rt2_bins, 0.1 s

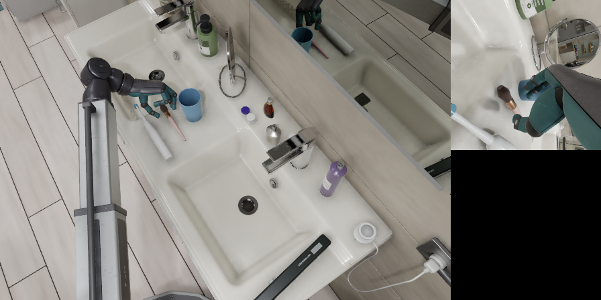R 761 24 42, -36 -36 -86, 61 -79 7, 40, tips 15 20 122, 24 75 123, 6 75 123, -9 32 78, -19 32 70. Camera 166 -280 985, 44 10 -89, 10 -99 -6

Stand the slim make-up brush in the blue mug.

0 129 127 126 128 128 128 148 128 128 128 128 128 128 128 128 128 128 128 128 128 128 128
